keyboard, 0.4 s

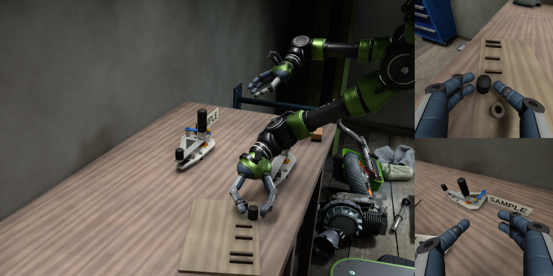R 169 418 1323, -81 57 -12, -15 0 99, 49, tips 0 -34 145, 12 33 146, -12 33 146. L 115 564 821, -9 57 -82, -99 0 11, 33, tips 0 26 146, 12 -25 147, -12 -25 147. Base. Camera 596, 0 41 91, 100 0 0

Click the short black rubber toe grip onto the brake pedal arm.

L> r3 x15 thumb 0 -9 0 index 0 10 0 middle 0 8 0
